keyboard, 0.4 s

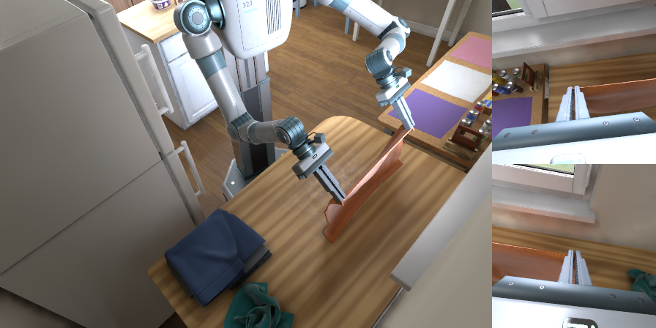R 189 851 553, 54 63 -56, -72 0 -70, 6. L 488 850 837, 44 77 -46, -72 0 -69, 6. Base. Camera 1882, -9 76 64, 99 12 0

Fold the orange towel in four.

R> a24 f25 w25 i1 j1 z2 L> a24 f25 w25 i2 j2
